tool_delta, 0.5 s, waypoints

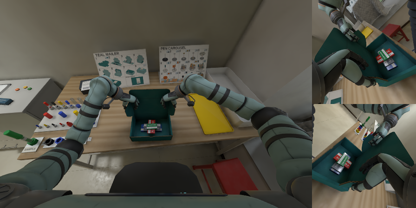R 65 475 355, 0 100 0, -99 0 15, 37, tips 12 1 104, 18 50 106, 4 51 106. L -132 475 347, 0 100 1, -98 0 -22, 36, tips 12 -3 104, 18 -52 105, 4 -52 105. Base. Head 0 49. Camera 664, 0 78 62, 100 0 0

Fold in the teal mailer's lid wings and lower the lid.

R500501501500500499488t501508500i499490498m500493499 L500498500500500502478t501498500i500509500m500508500 B500500500
